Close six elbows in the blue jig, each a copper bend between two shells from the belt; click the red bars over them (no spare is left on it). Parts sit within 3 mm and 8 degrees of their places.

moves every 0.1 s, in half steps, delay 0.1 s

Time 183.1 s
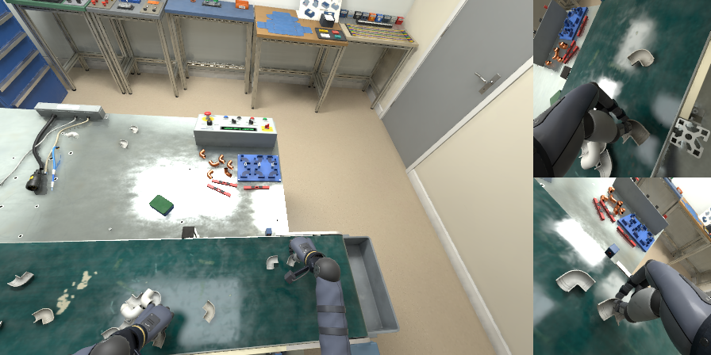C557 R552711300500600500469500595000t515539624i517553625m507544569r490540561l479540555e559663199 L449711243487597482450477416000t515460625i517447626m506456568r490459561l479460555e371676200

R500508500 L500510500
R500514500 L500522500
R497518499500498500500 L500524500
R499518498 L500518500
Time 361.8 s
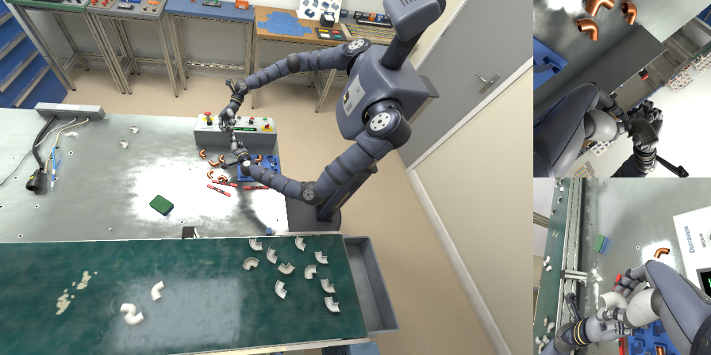C557 R481698443523527406416555495021t515528625i524564625m507563626r490541563l479539557e559656529 L486704442476455586524412460000t515459625i517446626m507456570r490459562l479460556e568680349

hold
hold
Lt500498499i500502499
Rt500501500 Lt500499500i500499500
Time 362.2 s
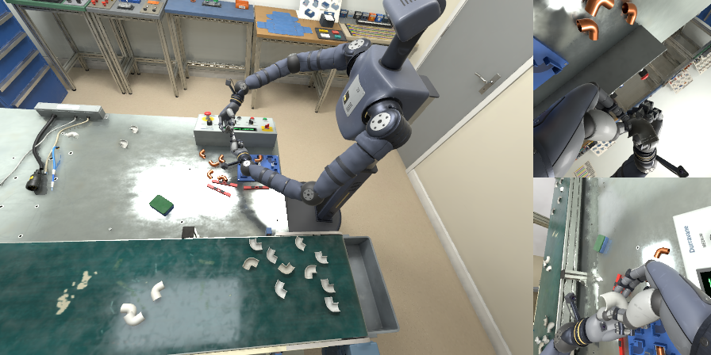C557 R481698443523527406416555495021t515528624i524564625m507563626r490541564l479539558e559656529 L486704442476455586524412460000t515459625i517446626m507456570r490459562l479460556e568680349

Lt500501500i500498500
Lt500503500i500497500
Lt500504500i500496500
hold
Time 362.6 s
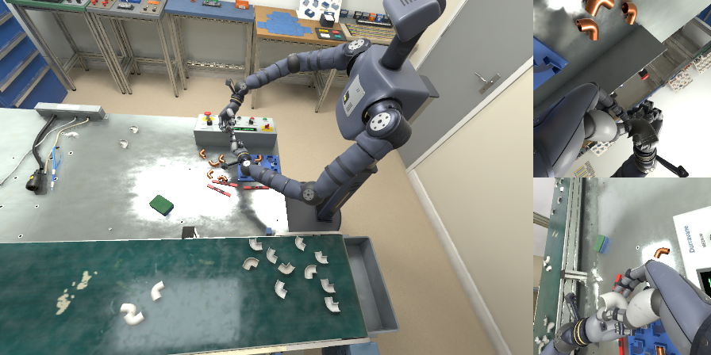C557 R481698443523527406416555495021t515528625i524563625m507563626r490541564l479539558e559656529 L486704442476455586524412460000t515461625i517444626m507456570r490459562l479460556e568680349

Li499499500m500500502r500500502l500500502
Lm500500503
L502500499t500500499i500501499m500501503r500500502
R500498504 L502502495m500500502r500500502l500500502
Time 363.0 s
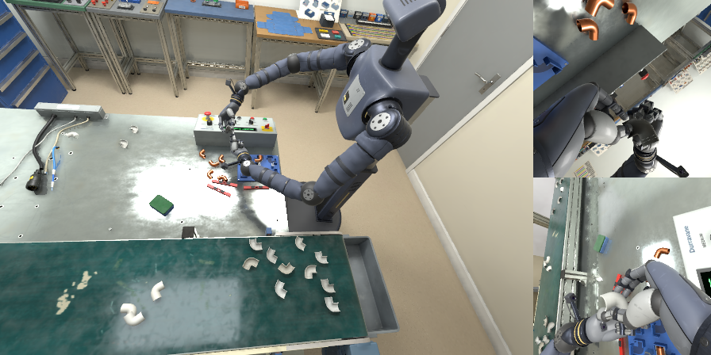C557 R481698443523527406416555495021t515527625i524563625m507563626r490541564l479539558e559655529 L486704442476455586524412460000t515464625i516441626m507456571r490459563l479460557e568680349

R496496512 L504506488i500501500m500500502
R494494524 L504510479r500501501l500501501
R492490533 L507516469
R491488542 L510520461r500501501
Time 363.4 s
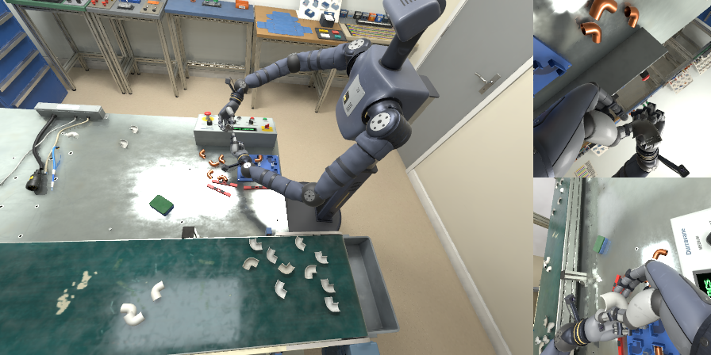C557 R480697446523527406416555495021t515527625i524563625m507563626r490541564l479539558e559655530 L487706439476455586524412460000t515463624i516442626m507456574r490459565l479460559e570680348

R493488535 L511518468e513502484
R496494517 L505508485e503498492
Le499498498
hold
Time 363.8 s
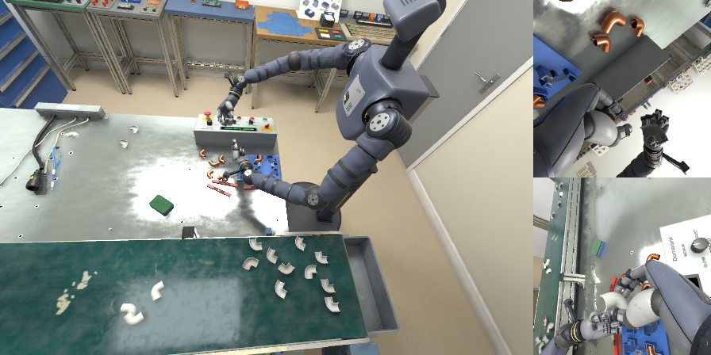C557 R478695453522527406416555496021t515527625i524563625m507563626r490541564l479539558e560654533 L488709433476455586524412460000t515464624i516443626m507456574r490460566l479461559e572681345

hold
Le506506504
Le515516516
Le522522523
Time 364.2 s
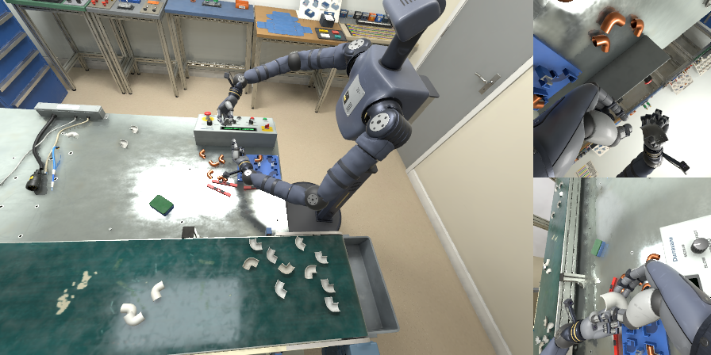C557 R478695453523527406416555495021t515527625i524563625m507563626r490541564l479539558e560654532 L488709433476455586524412460000t515464624i516443626m507456574r490460566l479461559e572681346

Le522524528
Le523522530
Le522522532
Le521522537
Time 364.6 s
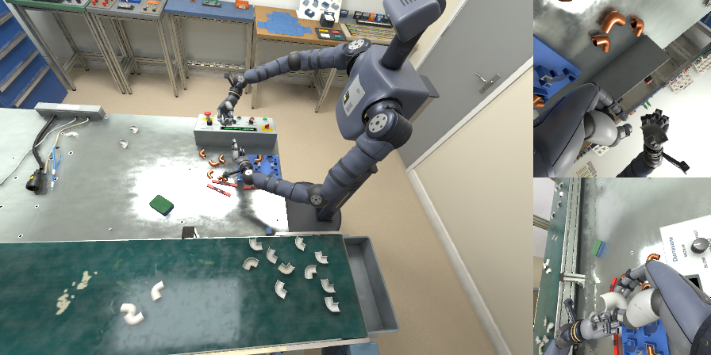C557 R478695453523527406416555495021t515527625i524563625m507563626r490541564l479539558e560654532 L488709433476455586524412460000t515464624i516443626m507456574r490460566l479461559e577686351

Le519518536
hold
hold
Rm500499500 L499500498
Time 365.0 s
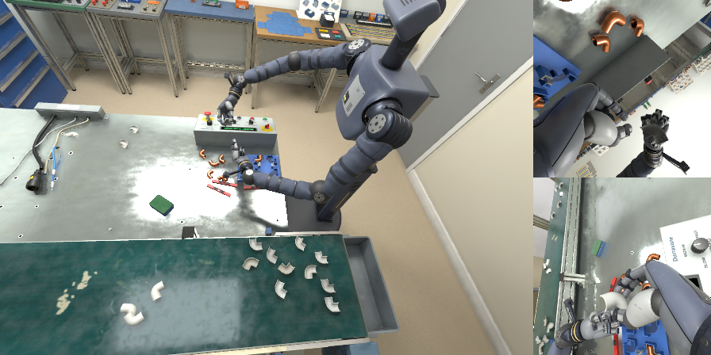C557 R478695453523527406416555495021t515527625i524563625m507563626r490541564l479539558e560654532 L488709433476455586524412460000t515464624i516443626m507456574r490460566l479461559e581689358

hold
hold
R508498499503494503500m500499499 L509494490501504502500t500504500i500496500
R516494496506486510500 L519486477499508503500
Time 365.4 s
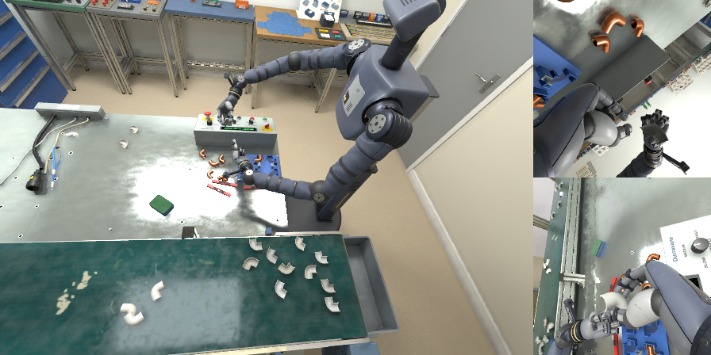C557 R478695453523527406416555495021t515528625i524563625m507563626r490541564l479539558e560654532 L488709433476455586524412460000t515464624i516443626m507456574r490460566l479461559e581689358

R528488489512472519500 L532476457498514505500
R540482482518460527500 L546468436497522508500i499499500
R551480477521450535500 L558460419497528510500
R559482476522442539500 L567456410498532512500
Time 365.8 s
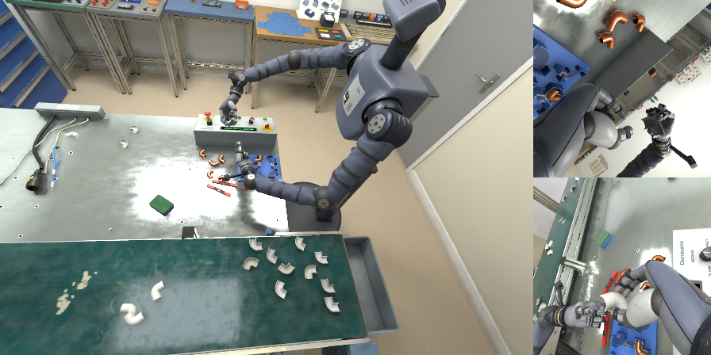C557 R485693451536539415412544483021t515528625i524563625m507563625r490541564l479539558e560653533 L495704424487455589523412459004t515467624i516439626m507456574r490460566l479461559e584688348

R564486476520438539500e490482502 L570458407497534514500
R564490476516436539500e488482498 L568460406498534516500
R563504475513436538500 L567464404500534517500
R559518476513436538500 L569464403501534519500
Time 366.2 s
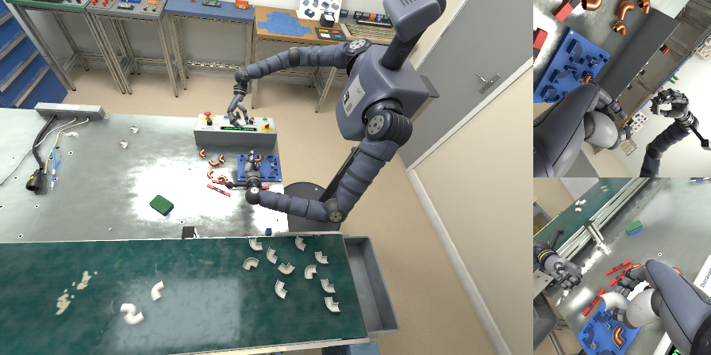C557 R499691447553564444418522447021t515528625i524563625m507563625r490541564l479539558e558649534 L512695404512458590521413456004t515467624i515439626m507456574r490460566l479461559e589682332

R552536479511436537500 L568466401499534520500
R543548483506434536500 L565470400500532522500
R536556483503432535500 L565470400501532523500
R531560485502432536500e486516465 L565472398500532526500
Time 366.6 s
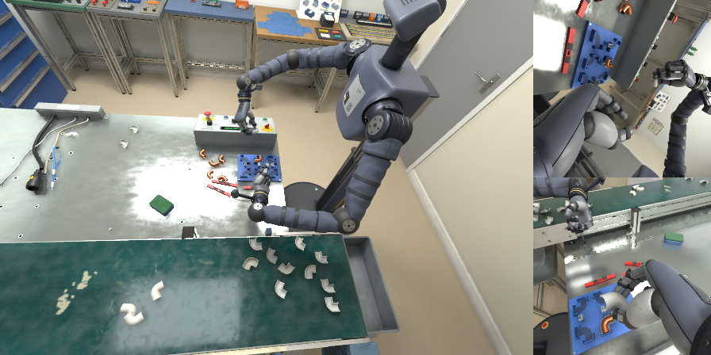C557 R511699443551583477449508414021t515528625i524563625m507563625r490541564l479539558e556652529 L528688382539463584522415452004t515467624i515439626m507456574r490460566l479461559e594674320

R528564489498432533500e488516464 L561474395499530529500
R525564492496432532500 L559474394499528530500e516440448
R527564491496430532500 L555478391497526536500e515424442
R527566491493430531500 L549482387493524542500e519416445
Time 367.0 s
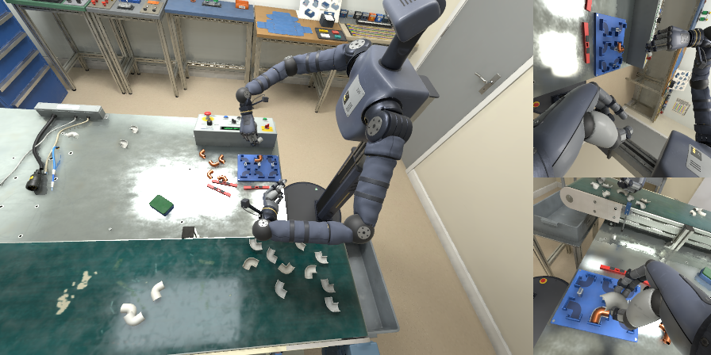C557 R516714442534594499498500400021t515528625i524563625m507563625r490541564l479539558e553656520 L542683359563475573529420448004t515467624i515439626m507456574r490460566l479461559e598663309

R526566494490430528500 L542486384487520548500e524420454
R525564497489432526500 L533492385481516555500
R520554496489442522500 L518502400474510554500
R518544497491452515500 L504508414471502551500e537434474
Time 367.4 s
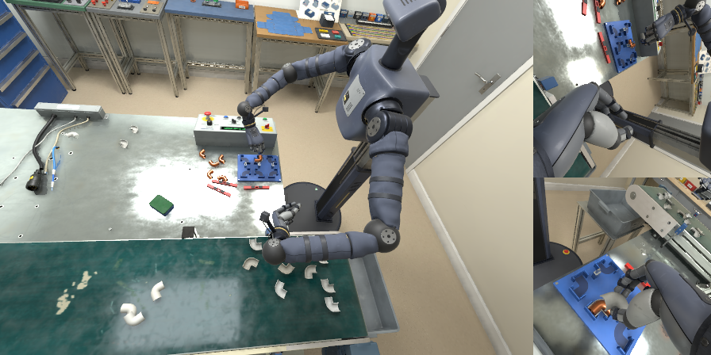C557 R521728440511599505550498413021t515528625i524563625m507563625r490541564l479539558e553660512 L552681333577508564549429450004t515467624i515439626m507456574r490460566l479461559e604645298

R513534499494462511500 L495514429469498547500e537442481
R506520500495476509500 L486518445467494541500e542474492
R504512499495486504500 L481520452464490538500e546514503
R504508500499492503500 L475528454457486539500e549536510
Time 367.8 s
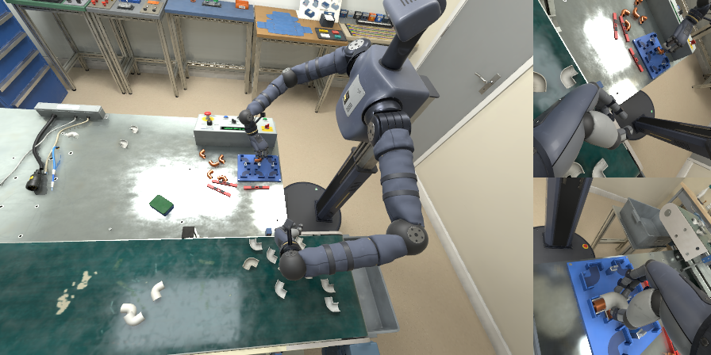C557 R524736440501600501573500431021t515528625i524563625m507563625r490541564l479539558e553663508 L551686317566548557573440466004t515467624i515439626m507456574r490460566l479461559e613634294

L466536453448480538500
R500500500 L456542455443474534500
L450550462441470530500
L449552471445470524500
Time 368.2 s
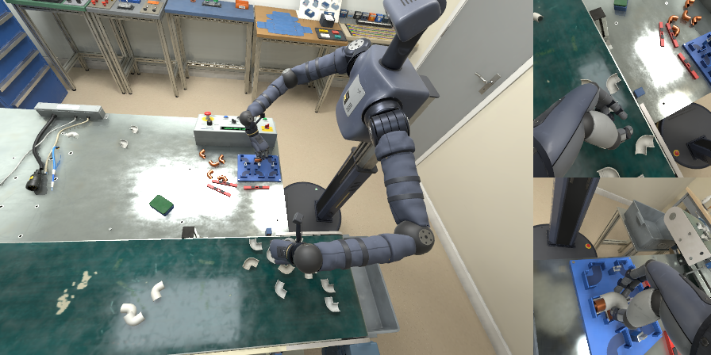C557 R524737440500600500575500434021t515528625i524563625m507563625r490541564l479539558e553663507 L543695305541582540590456498004t515467624i515439626m507456574r490460566l479461559e623641296

L454552477451470518500
L462542485462476513500
L475528493475486508500
L488514498489492504500
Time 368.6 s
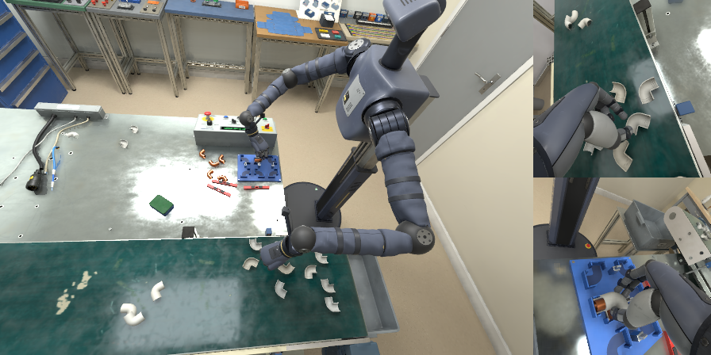C557 R524737439500600500575500434021t515528625i524563625m507563625r490541564l479539558e553663507 L532706299523596513592474530004t515467624i515439626m507456574r490460566l479461559e623641296

L496504500
hold
hold
R499514498500502500500 L497526508497504499500
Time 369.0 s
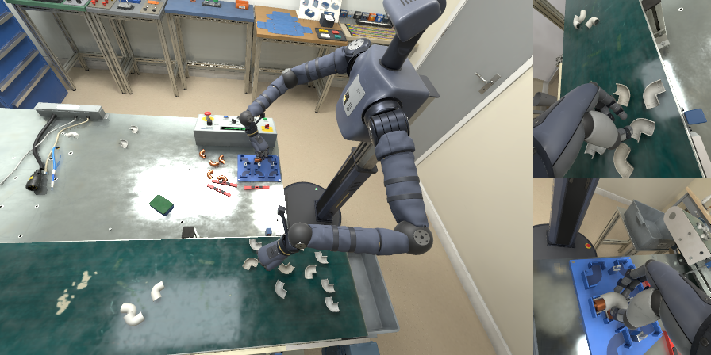C557 R524737439500600500575500434021t515528625i524563625m507563625r490541564l479539558e553663507 L531708298521597509591478534004t515467624i515439626m507456574r490460566l479461559e622641296

R499526498502504499500 L492548512497510499500
R499528498502504499500 L493540509
R498524501 L497526503
R500520500 L501516502
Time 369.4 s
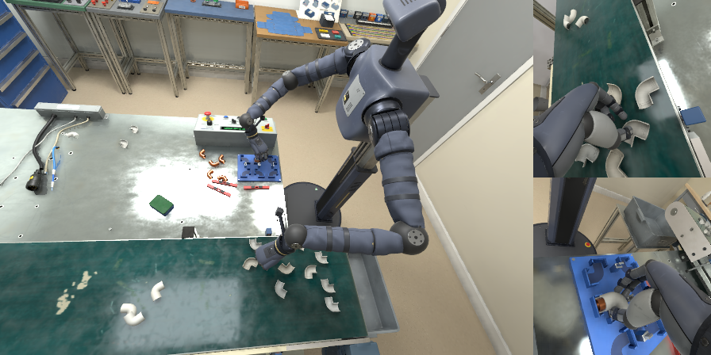C557 R524742439501600501573500432021t515528625i524563625m507563625r490541564l479539558e554665505 L529715299522597507592477530004t515467624i515439626m507456574r490460566l479461559e619642296

R502514499 L502508499t500496500i501505500e497498499
R500510500 L502504499i501506500
R498508501 L500504500t500496500i501506500
R500504500t500501500m500499500 L501504502t500496500i501506500
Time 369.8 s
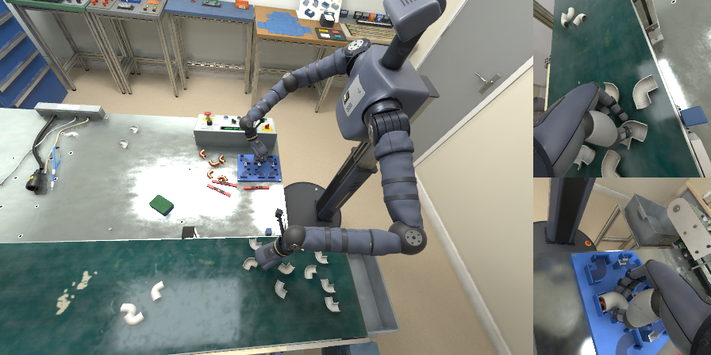C557 R524745439500600501573501432021t515528625i524563625m507563625r490541564l479539558e554666503 L529717299521597507593478531000t515465624i516443626m507456574r490460566l479461559e619643296

Rt500499500i500501500m500501500 Lt500496500
Rt500498500i500503500m500503500 Lt499496500
Rt500496500i500504500m500504500 Lt500498499i500504498m500500499r500500499
Rt500495500i500505500m500506500 Lm500500498r500500498l500500499
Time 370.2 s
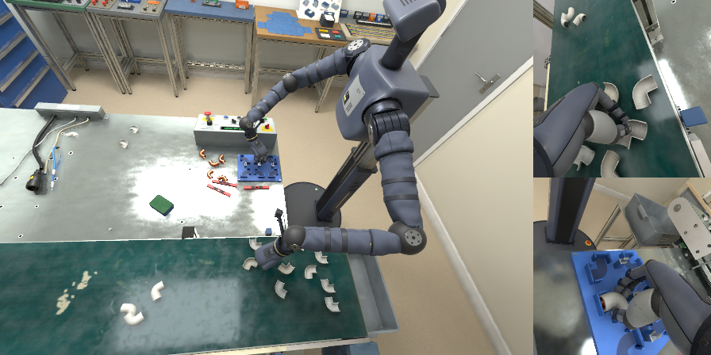C557 R524746439500600501573501432023t515527625i524565625m507564625r490541564l479539558e554667503 L529717300521597507593478531000t515461625i517447626m507456574r490460566l479461559e619643296

Rt500498500r500500501l500500501 L500502500m500500497l500499498
Lr500499498
R500496500
R499472503500502500500
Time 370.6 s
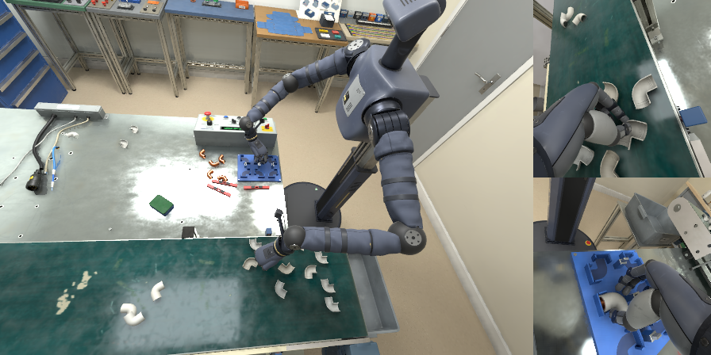C557 R524746439500600501573501432031t515524625i524569625m507570625r490541565l478539559e554667503 L529718300521597507592477531000t515462624i517448625m507456572r490460564l478460557e619643296

R500444504500510500500 L500496500
R500412515500530500500r500499501e502466575 L501476504
R500386526500548500500e510456600 L502452514498498501500
R500372532499556498500e520454604 L503434546498494501500
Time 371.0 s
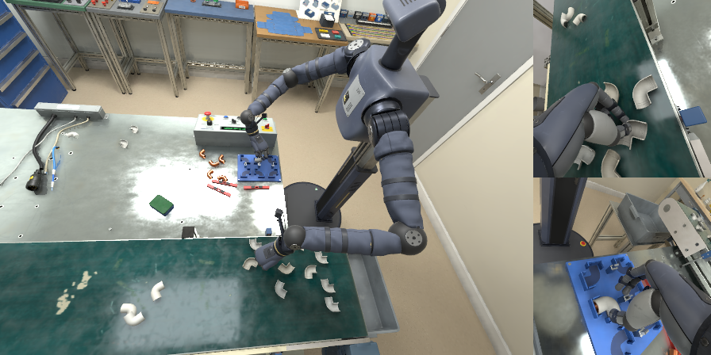C557 R524734440500600501565501424032t515523625i524569625m507570625r490541565l478539559e554662512 L529716300522597507592477531000t515462624i517448625m507456571r490459563l478460557e619642296

R500372537499558498500e526452595 L506430579500492500500
R498372538499560498500e529446588 L506446601501490502500
R499374539499560498500 L507468614499488503500
R497380551500558500500 L507484618498488501500
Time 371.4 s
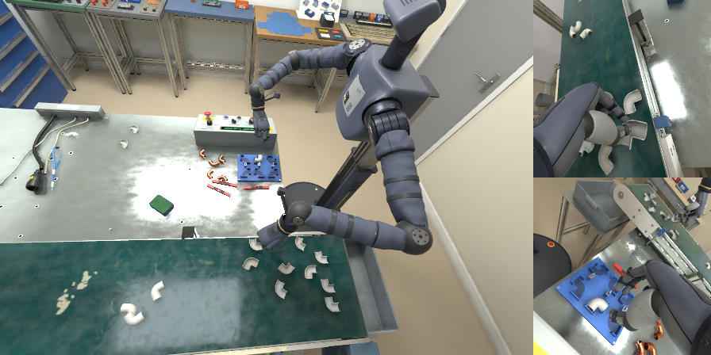C557 R524705448501600501527501404032t515523625i524569625m507570625r490540566l478539559e559651534 L530702315520598508591479536000t515462624i517448625m507456571r490459563l478460557e619639295

R497394568500558500500 L509494619500488500500
R496436597499560498500 L508498622501488502500
R496476618499558498500l501500501 L510500626501490502500
R497504616500552500500 L508498626501490502500
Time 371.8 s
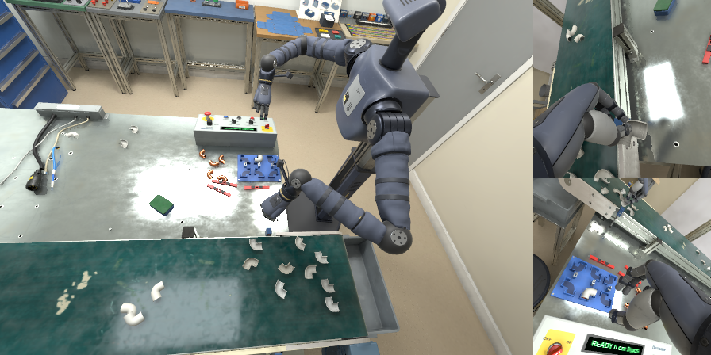C557 R523684464501600500482500402032t515523625i524570625m507570625r490540566l478539559e571640551 L532700342518598508587480545000t515462624i517448625m507456571r490459563l478460557e609649299

R497516598500544500500 L507498624500490500500
R495516569500532500500 L506502623500490500500
R497510540500518500500 L506502616498490501500
R499506518500508500500 L505500599500490500500e429536570
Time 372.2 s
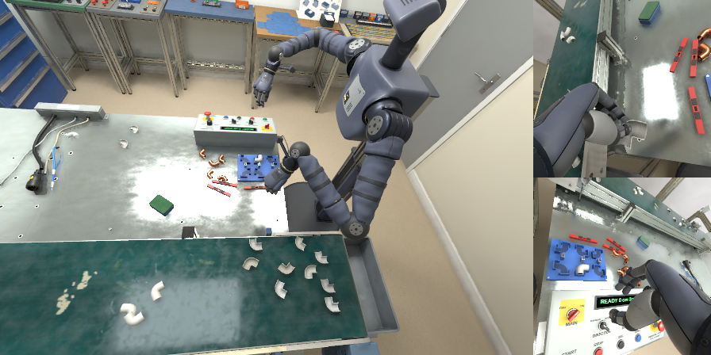C557 R522685485500600499450500413032t515523625i524570625m507570625r490540566l479539560e589634562 L534700370516598509584482552000t515462624i517448625m507456571r490459563l478460557e595672317

L506500579500494500500e409472520
R500502500502500499500 L505502567500494500500e392434498
L506502569500492500500e384424512
R500500500 L507502581502492499500e379424542
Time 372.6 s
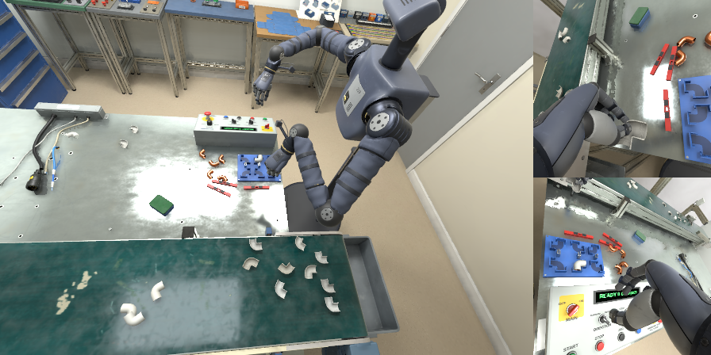C557 R522686488501600499447500415032t515523625i524570625m507570625r490540566l479539560e591633563 L535700389514599509581483557000t515462624i517448625m507456571r490459563l478460557e575670326

L508504594502492499500e384430571
L508514605499490498500e403456597
L508528611499488498500e428480615
Re498492501 L509552602500488500500e448486612
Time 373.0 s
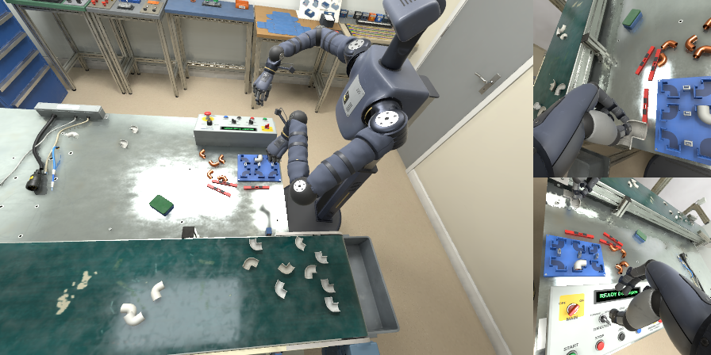C557 R522686488501600500447500415032t515523625i524570625m507570625r490540566l479539560e590633563 L536702409512599510577484562000t515462624i517448625m507456571r490459563l478460557e550656341

L507576588500490500500e468494601
L506594569500490500500e496522581
L504604552501488502500e518544566
L504600542501490502500e526548554
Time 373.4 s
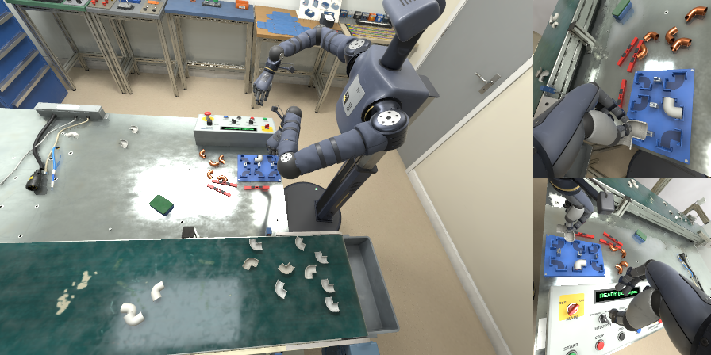C557 R522686488501600500447500415032t515523625i524570625m507570625r490540566l479539560e590632563 L537718429511599510571485569000t515462624i517448625m507456571r490459563l478460557e543657364

L505588533501492502500e531550544
L505564522500494500500e529540529
L503540514500496500500
L500518506
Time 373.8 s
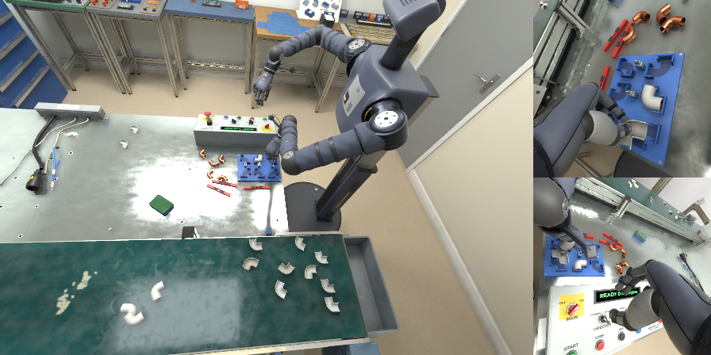C557 R522686488501600500447500415032t515523625i524570625m507570625r490540566l479539560e590632563 L538737437510599509566486574000t515462624i517448625m507456571r490459563l478460557e549666374

hold
hold
hold
L497506497503510497500t501496499i500502500m500500499r499500499l501500499
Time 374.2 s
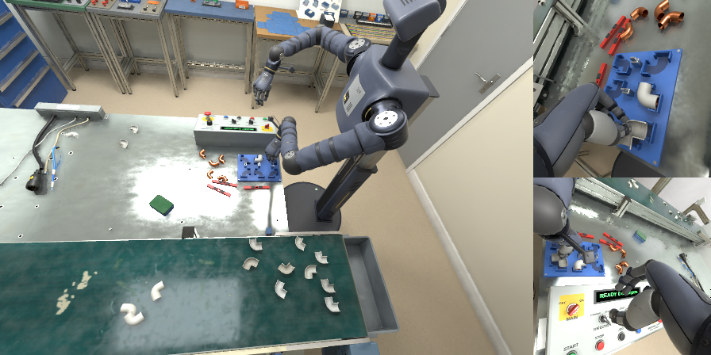C557 R522686488501600500447500415032t515523625i524570625m507570625r490540566l479539560e590632563 L538739438510599510566486574000t515462624i517448625m507456571r490459563l478460557e550668375

L496512495506520493500t501495499i500503500m500500498r499500498
L496514495504516494500l500500498
L499516498i501505498m500500498
L500522500r500500499
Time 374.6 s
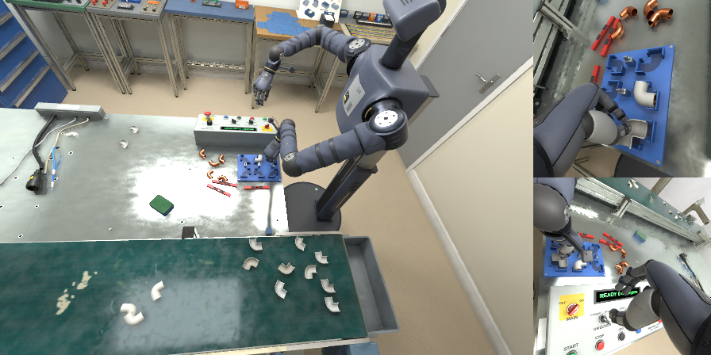C557 R522686487501600500447500415032t515523625i524570625m507570625r490540566l479539560e590632563 L538741437514598511572482567000t515461624i516448626m507456570r490459562l479460556e550667372

L501524502
L503520501
L502514499
L500510500
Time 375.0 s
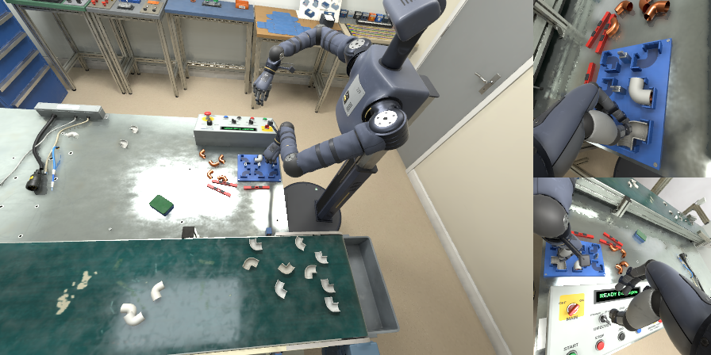C557 R522686488501600500447500415032t515523625i524570625m507570625r490540566l479539560e590632563 L538746437514598511572482567000t515463625i517450625m507456568r490459561l478460555e551669373

L500508500t501495499i500501500
Lt500498500
Lt500501500i500499500
Lt500503500i500499500
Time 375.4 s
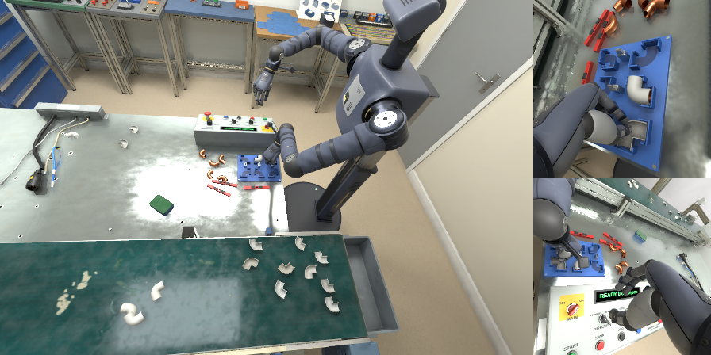C557 R522686488501600500447500415032t515523625i524570625m507570625r490540566l479539560e590632563 L538748437514598511572482567000t515463625i517449625m507456568r490459561l478460555e552670373

Lt500504500i500497501
Lt500504499i499495501
Lt500506499i498486500m500500503r500500502l500500502
Lt500503500i498490500m500500504l501501502
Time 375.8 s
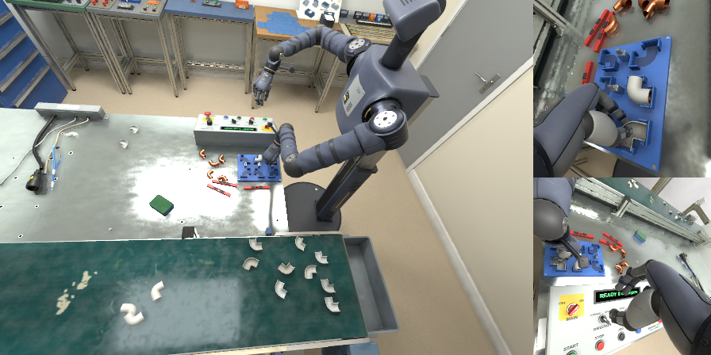C557 R522686487501600500447500415032t515523625i524570625m507570625r490540566l479539560e590632563 L538748437514598511572482567000t515467625i517448626m507456568r490459561l478460555e552670373

Lt500499500m500500504r500500502l501501503
L500500500i500498500r500500502l500500502
L500496500m500500502r500500502l500500502
L498474501501500497500t500499500r500500502e487486494
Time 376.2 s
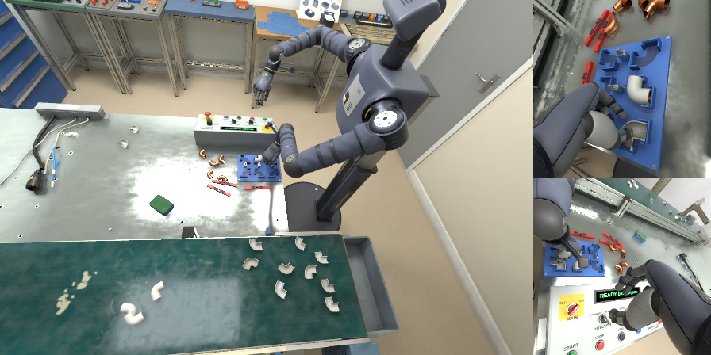C557 R522686488501600500447500415032t515523625i524570625m507570625r490540566l479539560e590632563 L538748437514598511572482567006t515468624i515439626m507456573r490459564l479461558e552670373

L490448502501502493500e476472488
L468420506505508474500e467456483
L448400510508512456500i500501500e460444482
L435390511512514450500e461438488
